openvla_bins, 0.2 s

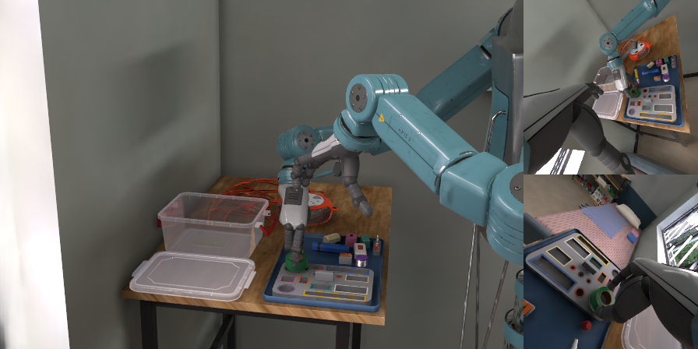R 70 158 1332, 2 92 39, -20 38 -90, 23, tips 15 21 124, 16 73 125, 6 45 63. L 116 48 1096, -1 95 30, 56 26 -79, 96, tips 15 36 106, 21 -129 107, 4 -130 108. Base. Camera 598, 1 -95 -30

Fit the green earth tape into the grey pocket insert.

128 129 128 128 128 128 19 128 128 128 128 128 128 128 128 128 128 128 128 128 128 128 255 128 128 128 128 128 128 128 128 128 128 128 128
